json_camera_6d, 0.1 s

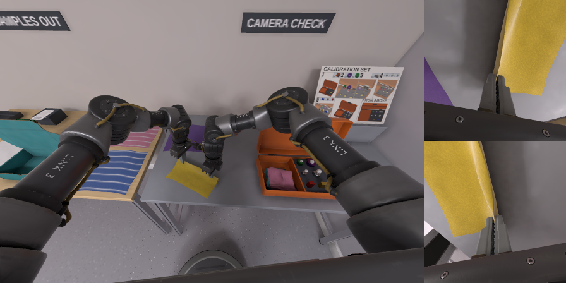R -3 165 702, -4 74 67, 50 -56 66, 2. L -157 101 764, -4 74 67, -50 56 -66, 2. Base. Head -5 46. Camera 661, 0 -69 -72
{"right": {"position": [-0.003, 0.165, 0.702], "rotation": [-0.865, -0.363, 0.347, 0.500, -0.562, 0.658], "gripper": 0.002}, "left": {"position": [-0.157, 0.101, 0.764], "rotation": [0.863, 0.363, -0.350, -0.503, 0.560, -0.659], "gripper": 0.002}, "base": [0.000, 0.000, 0.000], "head": [-0.087, 0.804]}

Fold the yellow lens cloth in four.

{"right": {"position": [0.006, 0.164, 0.722], "rotation": [-0.865, -0.362, 0.348, 0.499, -0.553, 0.667], "gripper": 0.000}, "left": {"position": [-0.149, 0.101, 0.784], "rotation": [0.863, 0.365, -0.348, -0.502, 0.553, -0.665], "gripper": 0.001}, "base": [0.000, 0.000, -0.001], "head": [-0.087, 0.804]}
